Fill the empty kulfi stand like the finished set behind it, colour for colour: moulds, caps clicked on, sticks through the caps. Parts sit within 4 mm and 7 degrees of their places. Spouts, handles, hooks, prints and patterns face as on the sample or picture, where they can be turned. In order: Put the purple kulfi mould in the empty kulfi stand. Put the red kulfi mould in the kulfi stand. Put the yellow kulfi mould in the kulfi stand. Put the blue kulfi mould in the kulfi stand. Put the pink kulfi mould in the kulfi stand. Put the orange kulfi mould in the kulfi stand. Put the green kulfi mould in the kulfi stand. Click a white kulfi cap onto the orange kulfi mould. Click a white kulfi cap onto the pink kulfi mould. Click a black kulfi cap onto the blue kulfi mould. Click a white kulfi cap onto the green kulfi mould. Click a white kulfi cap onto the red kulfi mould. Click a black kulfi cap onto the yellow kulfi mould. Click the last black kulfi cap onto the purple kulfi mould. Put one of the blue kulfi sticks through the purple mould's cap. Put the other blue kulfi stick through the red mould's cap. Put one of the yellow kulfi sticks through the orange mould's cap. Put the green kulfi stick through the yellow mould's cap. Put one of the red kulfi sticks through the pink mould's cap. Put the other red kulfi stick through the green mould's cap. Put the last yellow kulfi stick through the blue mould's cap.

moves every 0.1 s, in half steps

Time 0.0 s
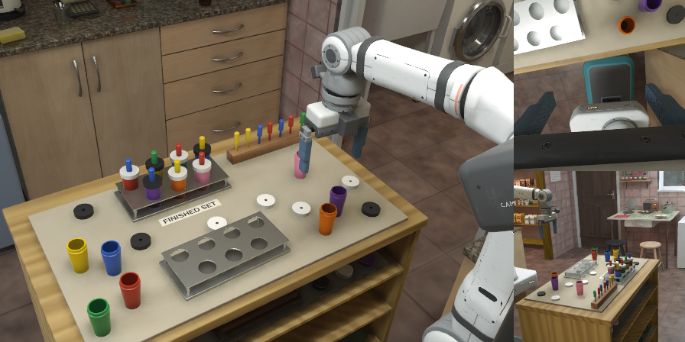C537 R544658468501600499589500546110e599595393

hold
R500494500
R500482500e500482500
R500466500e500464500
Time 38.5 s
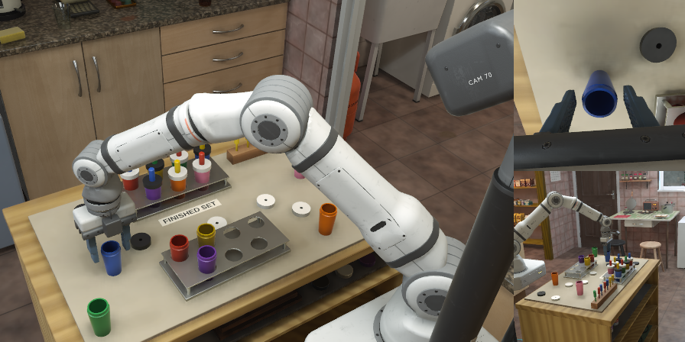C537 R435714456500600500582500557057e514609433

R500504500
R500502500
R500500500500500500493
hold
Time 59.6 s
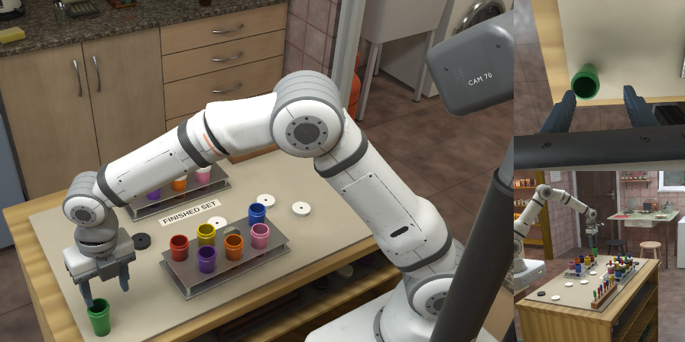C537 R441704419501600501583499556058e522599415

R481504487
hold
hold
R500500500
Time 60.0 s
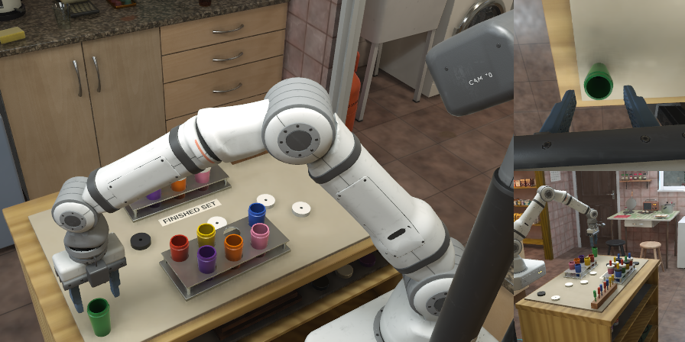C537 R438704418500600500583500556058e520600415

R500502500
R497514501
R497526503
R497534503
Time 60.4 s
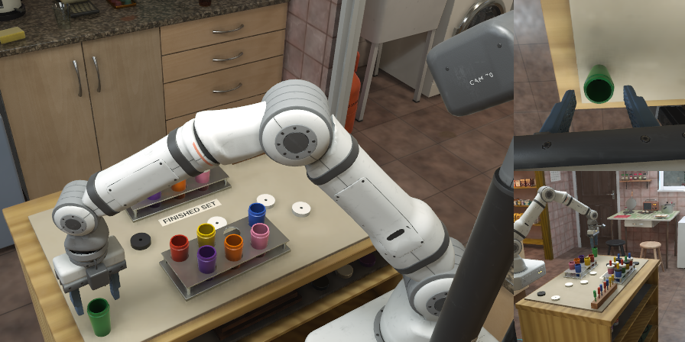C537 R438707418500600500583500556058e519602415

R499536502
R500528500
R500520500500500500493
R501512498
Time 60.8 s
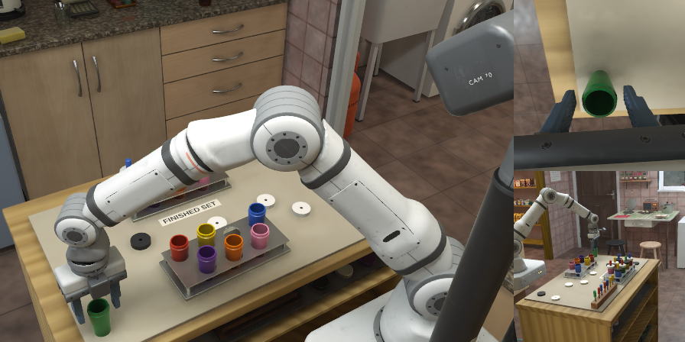C537 R438713418500600500583500556058e516604415

hold
R500502500500500500493
hold
R500500500500500500493
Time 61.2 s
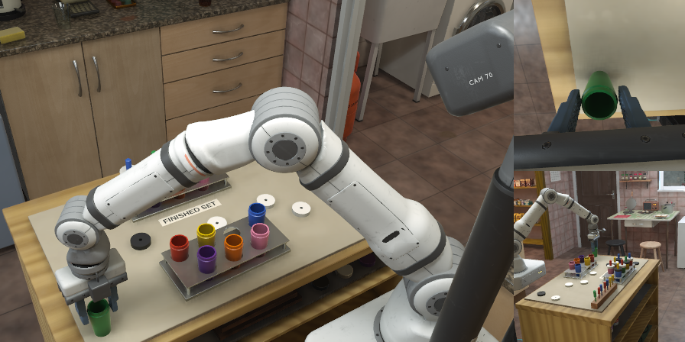C537 R438714418500600500583500556046e516604415

hold
R500498500500500500493
hold
hold
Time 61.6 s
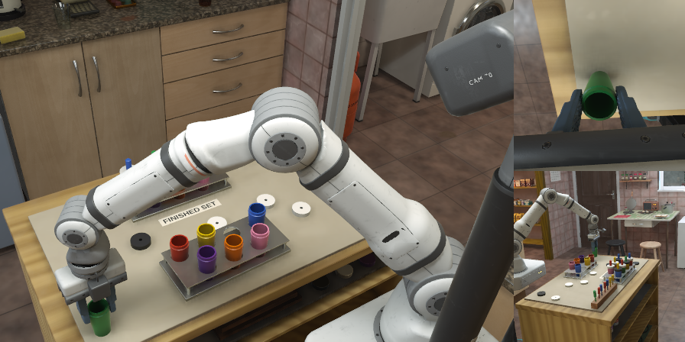C537 R438714418500600500583500556039e516604415

hold
R502480501
R507458505
R519438517
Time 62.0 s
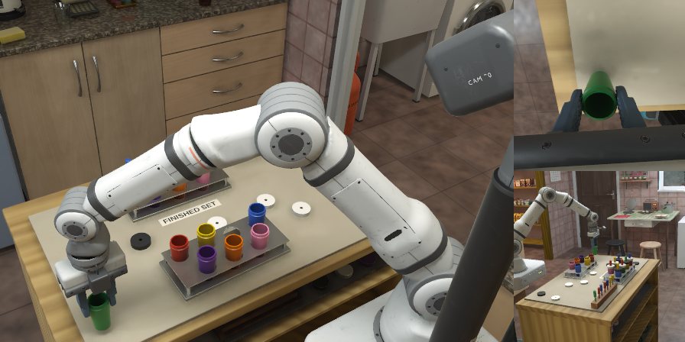C537 R438710418500600500583500556039e518602415

R535430533
R552432552
R566442566
R572452572
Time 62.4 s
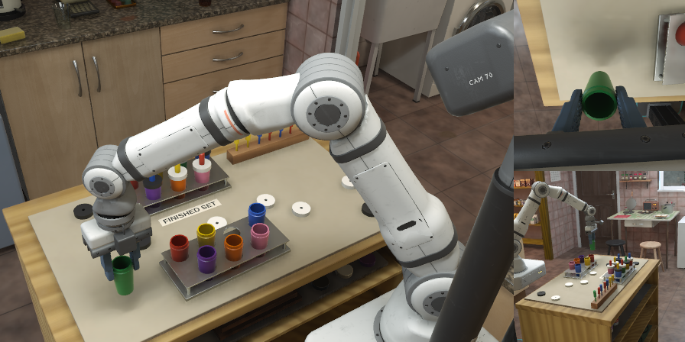C537 R450695430500600500583500556039e530593419

R575460575
R577466578
R577468578
R577470578
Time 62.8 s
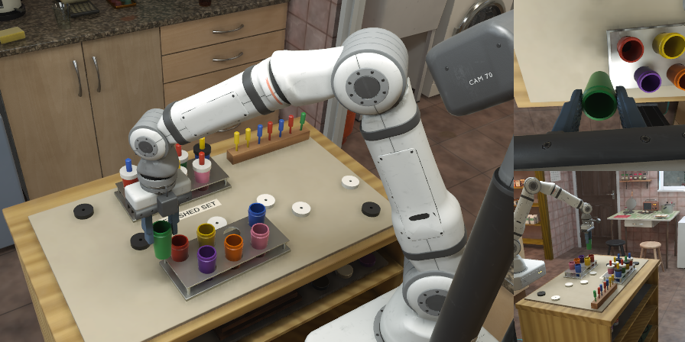C537 R465688445500600500583500556039e544585424

R577474578
R578478580
R580484581
R580492581
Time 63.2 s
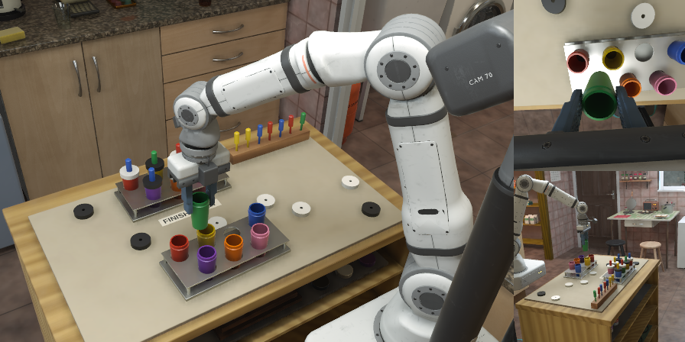C537 R484683464500600499583501556039e556581427

R577502578
R567518568
R552530556
R532538537
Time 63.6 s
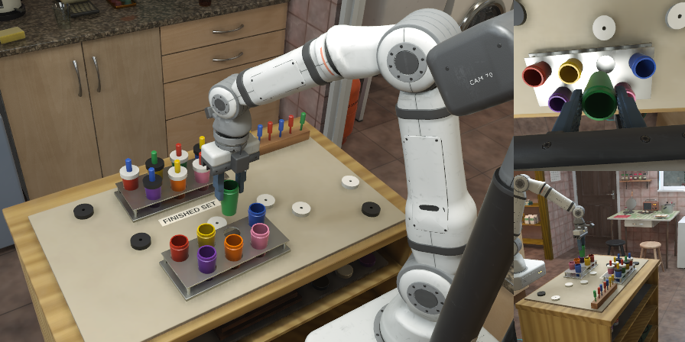C537 R497688477500600499583501556039e562580431

R516538516
R505522504
R502508501
hold
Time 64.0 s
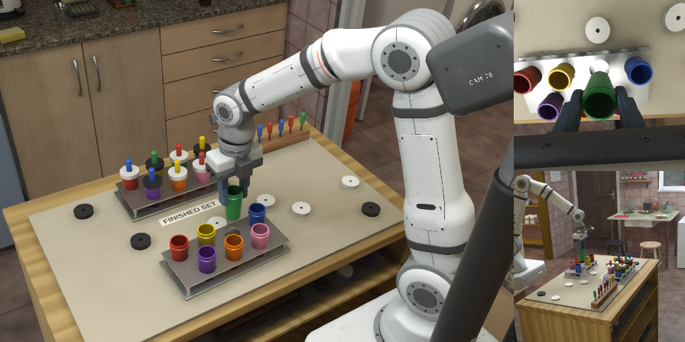C537 R498692478500600500582500557039e560580432

hold
R500514500
R500532500
R499552502501500503500
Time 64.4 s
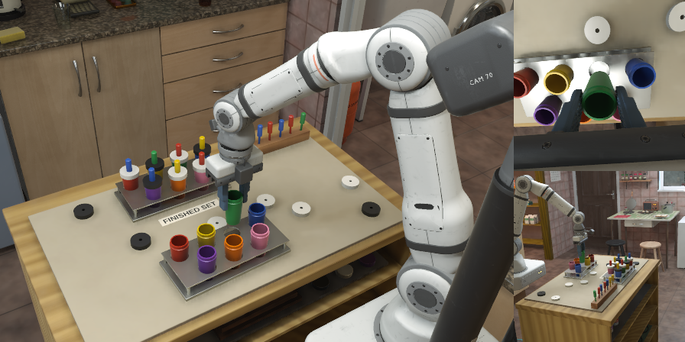C537 R498697478500600500583500556039e559581434

R499562502
R502564501499500502500
R500558500
R500542500
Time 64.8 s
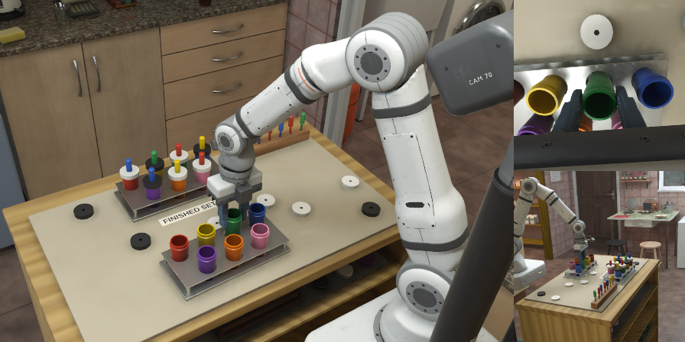C537 R498710478499600500583501556039e552584438

R500526500
R500514500
R500506500500500500511
hold
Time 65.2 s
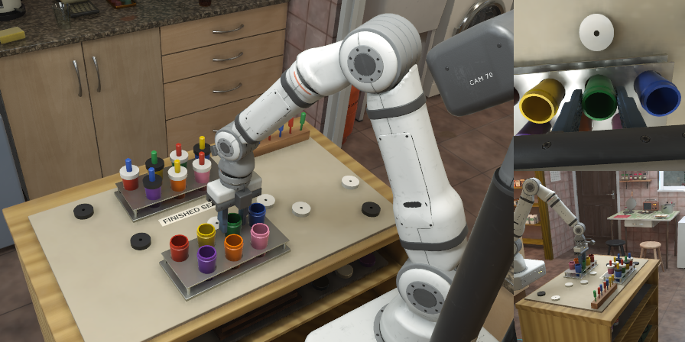C537 R498712478499600500583501556039e550586440

hold
hold
hold
hold
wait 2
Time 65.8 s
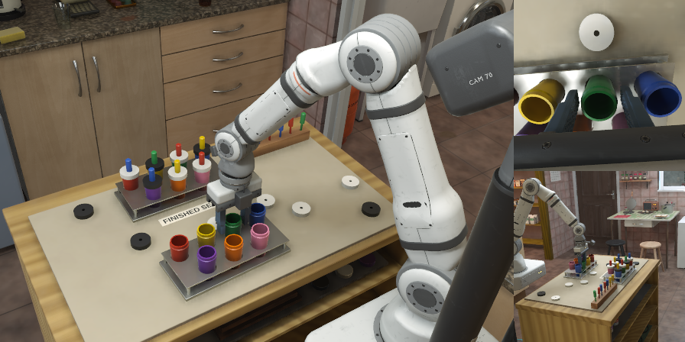C537 R498712478499600500583501556050e550586440

R500480500
R502462501
R506458502
R514466509
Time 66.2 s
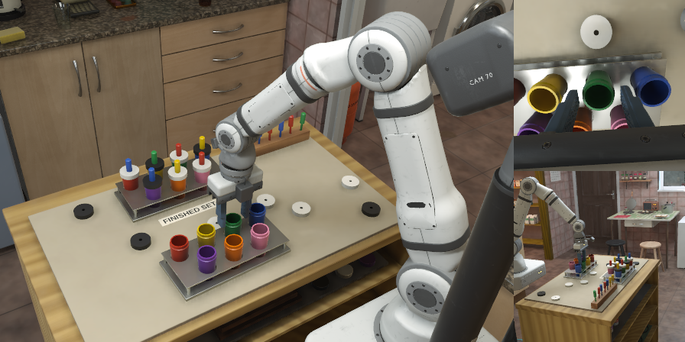C537 R499706478499600500583501556050e554584438

R535474527
R563480545500500500510
R581484558
R589488565501500498500
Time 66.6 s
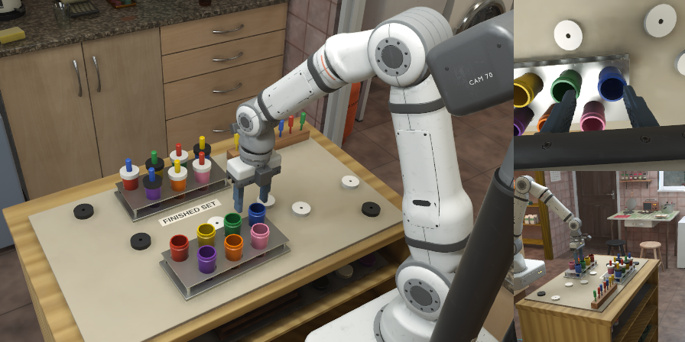C537 R510702487498600500582502557060e561581438

R593496568
R593504568
R588518565501500498500
R579532559
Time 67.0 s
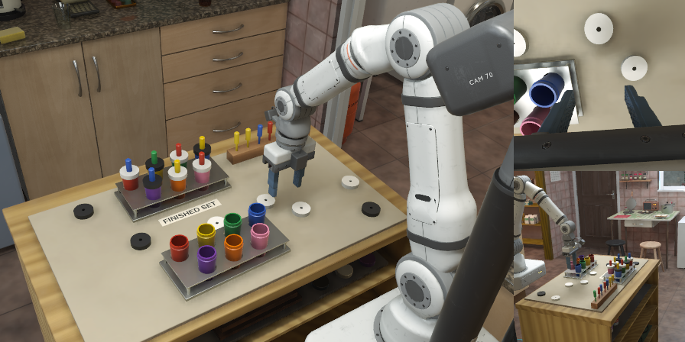C537 R529702501499600499582502557060e568581443

R560554546501500496500
R542568532
R524564517
R510548508
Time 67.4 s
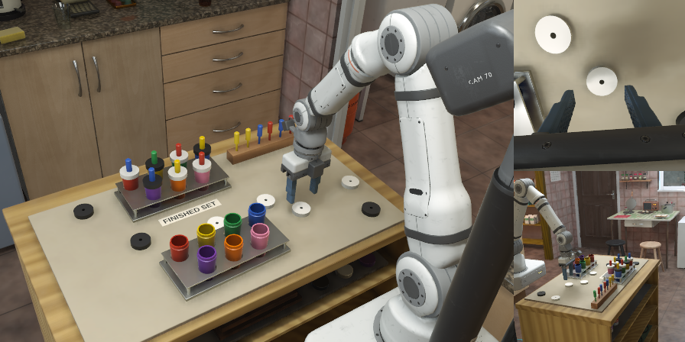C537 R539715508500600500582500557060e567585453

R504526501
hold
hold
hold
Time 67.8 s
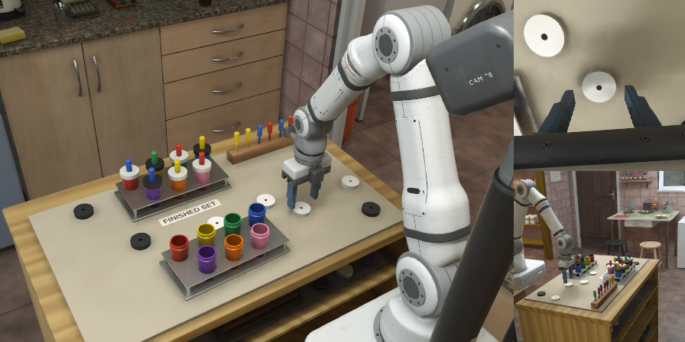C537 R540718508500600500582500557060e566587456

R498500499
hold
R498500499
hold
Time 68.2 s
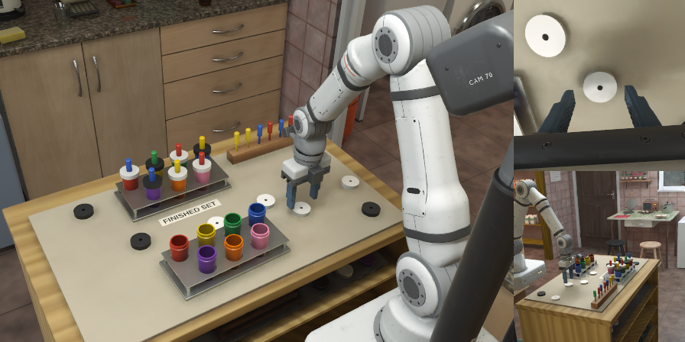C537 R539718508500600500582500557060e565587456

hold
hold
R500516500
R500532500
R500534500
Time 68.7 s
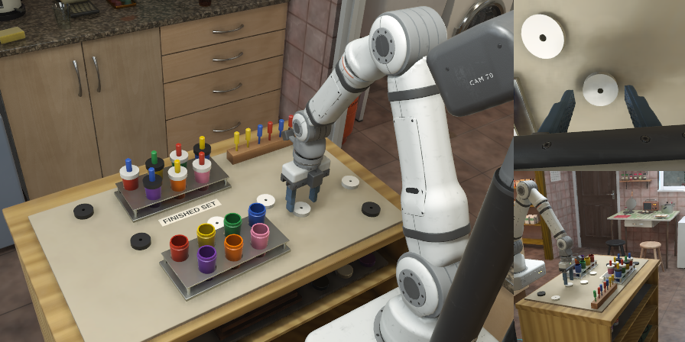C537 R539720508500600500582500557060e564588458

R500524500500500500460
R500514500500500500460
R500506500500500500460
R500502500500500500460
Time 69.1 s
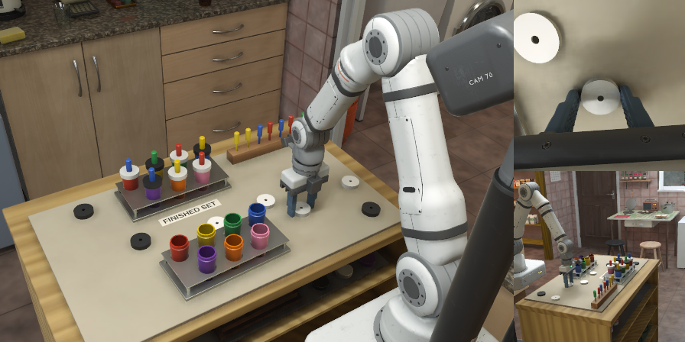C537 R539725508500600500582500557050e563590460

R500500500500500500460
R500500500500500500490
R500500500500500500490
R500500500502500501490
hold
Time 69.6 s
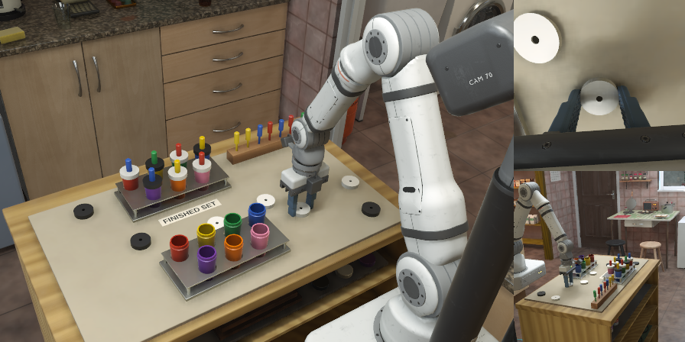C537 R539725508500600500582500557044e563590460

R500500500500500500500
hold
hold
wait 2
R502500501
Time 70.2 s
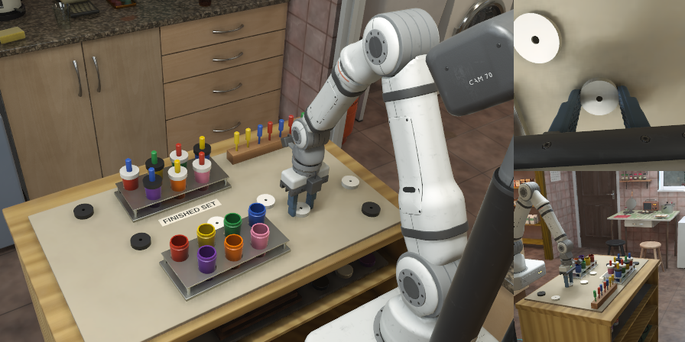C537 R539725508500600500582500557044e563590460

hold
hold
hold
R501480498
R499458497
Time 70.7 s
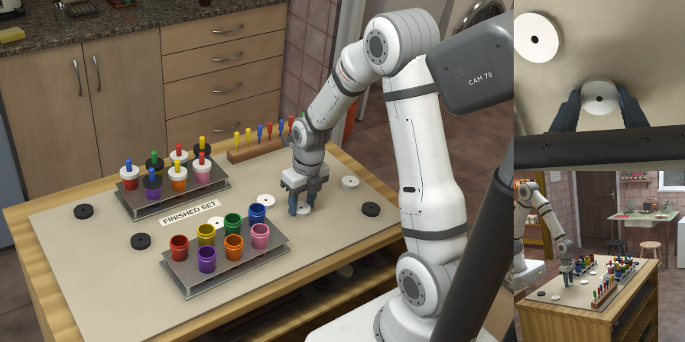C537 R539724508500600500582500557044e564589459

R493430489
R484414480
R468416463
R453430447
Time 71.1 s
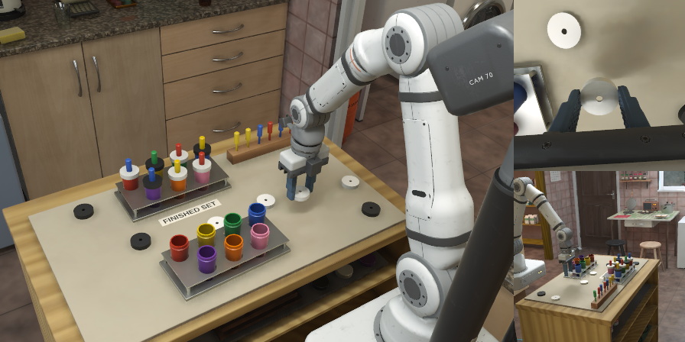C537 R536708504500600501582500557044e568582447

R441448433
R433462424
R428476420
R427486419
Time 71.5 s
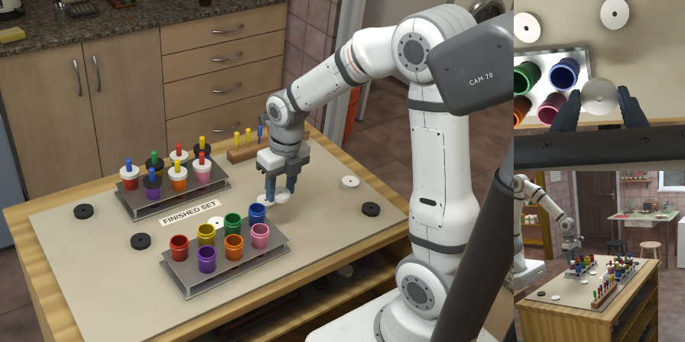C537 R524699491501600501582499557044e568579435

R425494417497500501500
R425498417
R428500420
R433504424
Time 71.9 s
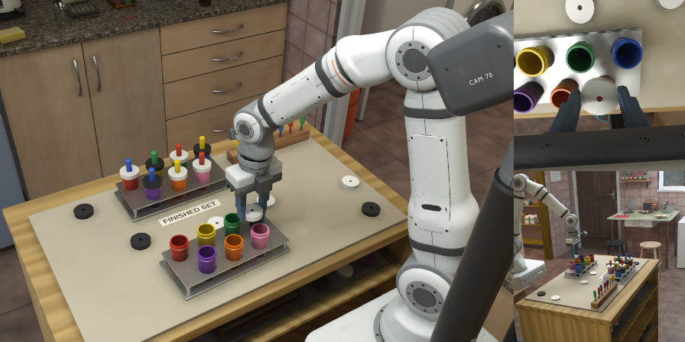C537 R506698472501600501582499557044e564579429

R448506442
R465506462
R483504483
hold
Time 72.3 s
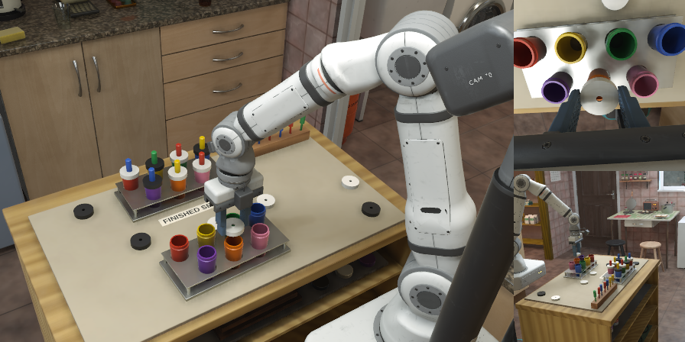C537 R498699463501600500582499557044e560579428

R500500500
hold
R501502498
R504514495499500502500
R505526493
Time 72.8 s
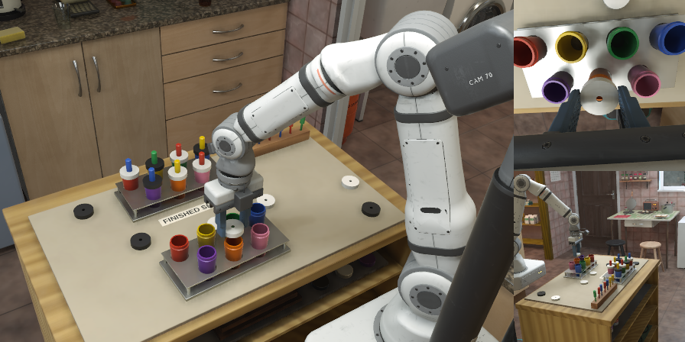C537 R498699462500600500582500557044e560580428

R504530495
R503528497497500501500
R501522498
R500516500500500500500
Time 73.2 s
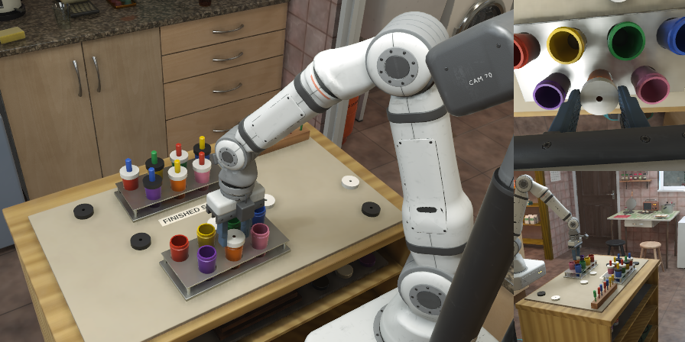C537 R499705461499600499583502556044e557581430

R501512498
R501508498500500500510
R500504500500500500508
hold
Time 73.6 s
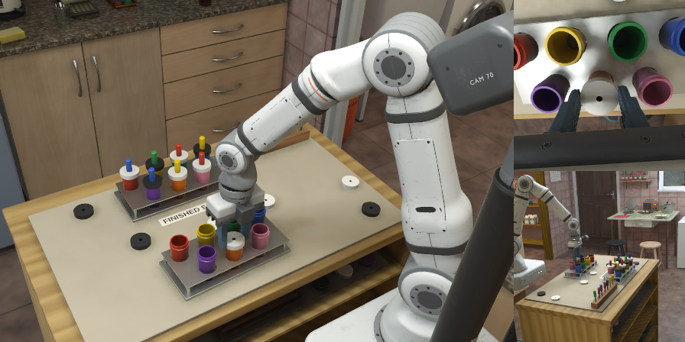C537 R499707461499600499583501556044e556581430

hold
hold
hold
hold
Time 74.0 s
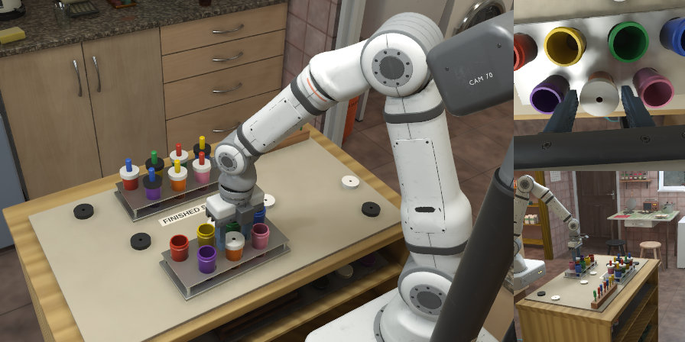C537 R499708461499600499583501556052e556581430

R500486500
R502472501
R503476499
R501488498503500499500
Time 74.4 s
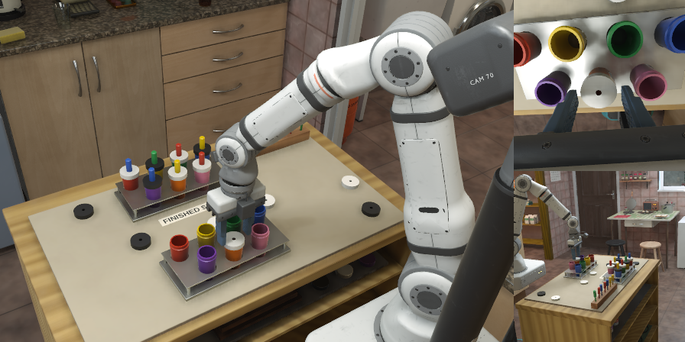C537 R500704461499600499583501556052e559580429

hold
R500500500
hold
R500500500500500500478
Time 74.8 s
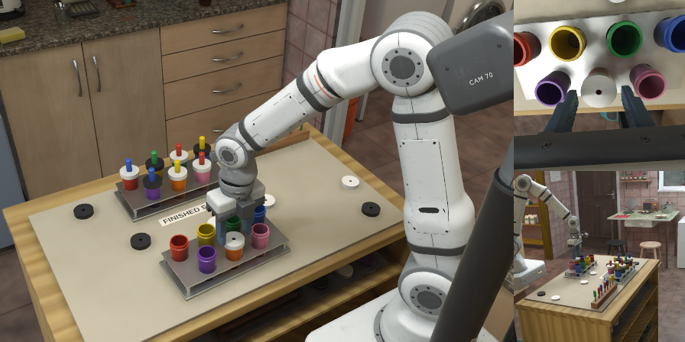C537 R500703461500600500583500556052e559580428

hold
hold
hold
hold
